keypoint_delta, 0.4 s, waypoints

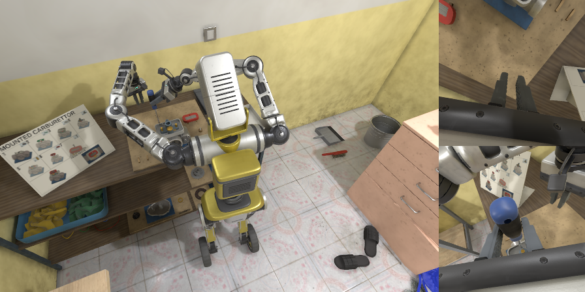R -324 701 881, -83 56 -7, -8 0 100, 32. L -447 811 1008, 0 100 0, -76 0 -65, 16. Base. Camera 1057, -1 76 65, 100 1 0

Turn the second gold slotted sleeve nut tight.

R510489513505500495501500474 L500500500 B500500500
